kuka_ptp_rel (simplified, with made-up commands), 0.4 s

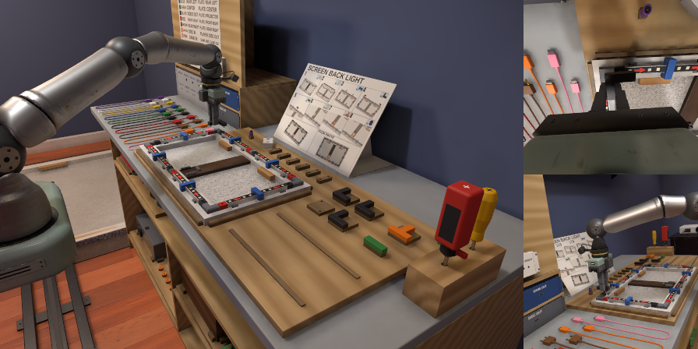R joints -29 64 1 39 -1 78 27, 667 348 90, -1 0 -100, 4 -100 0, 15. Torso joints 453. Camera 133 -839 502, 47 76 -44, 85 -53 0

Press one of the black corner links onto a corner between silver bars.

PTP_REL {A1 -1.08, A2 2.77, A3 -0.31, A4 -3.58, A5 0.17, A6 0.92, A7 2.81}
GRIP(0.0)
